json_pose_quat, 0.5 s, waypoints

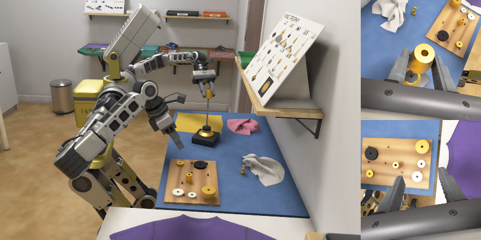R 298 -358 254, 49 10 -87, 21 -98 0, 55. L 444 129 247, 22 -73 -64, -96 -29 0, 36. Base. Camera 284 -1310 751, 2 91 -41, 100 -1 2
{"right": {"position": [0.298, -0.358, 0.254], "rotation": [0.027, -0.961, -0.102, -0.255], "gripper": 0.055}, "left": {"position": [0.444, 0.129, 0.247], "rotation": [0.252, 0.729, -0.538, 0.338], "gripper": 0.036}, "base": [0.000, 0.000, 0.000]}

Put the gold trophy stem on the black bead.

{"right": {"rotation": [0.027, -0.961, -0.103, -0.255]}, "left": {"position": [0.444, 0.129, 0.234], "rotation": [0.249, 0.730, -0.536, 0.343], "gripper": 0.030}}
